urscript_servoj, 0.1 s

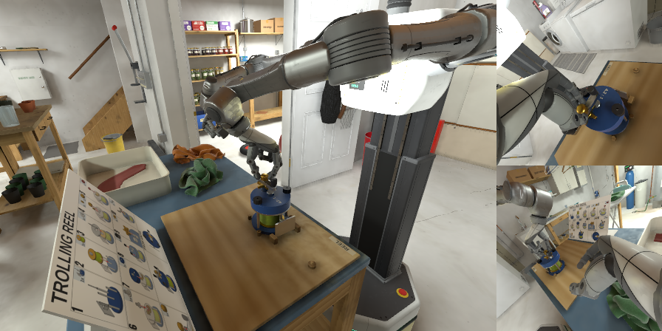R joints 33 77 -43 99 142 -51 -12, 537 -301 212, -41 71 -57, 87 50 0, 21, tips 14 25 134, 17 77 135, 7 47 80, -11 44 71. L joints 87 22 -88 82 119 -98 -131, 543 12 169, -1 -1 -100, 90 -44 0, 18, tips 16 -33 134, 25 -68 135, 6 -67 135, -11 -44 64. Torso joints 803. Base. Camera 852 558 498, -39 -82 -43, -89 45 -4
servoj([0.5846, 1.3484, -0.7487, 1.7287, 2.4835, -0.8888, -0.2114]) # right
rq_move(204) # right
set_thumb([0.014, 0.025, 0.134]) # right
set_index([0.017, 0.077, 0.135]) # right
set_middle([0.007, 0.047, 0.080]) # right
set_ring([-0.011, 0.044, 0.071]) # right
servoj([1.5239, 0.3778, -1.5399, 1.4395, 2.0850, -1.7110, -2.2795]) # left
rq_move(210) # left
set_thumb([0.016, -0.033, 0.134]) # left
set_index([0.025, -0.068, 0.135]) # left
set_middle([0.006, -0.067, 0.135]) # left
set_ring([-0.011, -0.044, 0.064]) # left
set_torso([0.803])
set_base([0.000, 0.000, 0.0000])

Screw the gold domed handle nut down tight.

servoj([0.5859, 1.3477, -0.7499, 1.7296, 2.4819, -0.8873, -0.2097]) # right
set_thumb([0.014, 0.024, 0.134]) # right
set_index([0.016, 0.077, 0.135]) # right
servoj([1.5419, 0.3422, -1.5683, 1.4907, 1.9756, -1.7836, -2.4734]) # left
rq_move(216) # left
set_thumb([0.016, -0.032, 0.134]) # left
set_index([0.026, -0.068, 0.135]) # left
set_middle([0.006, -0.068, 0.135]) # left
set_ring([-0.011, -0.044, 0.066]) # left
set_base([0.000, 0.000, -0.0003])
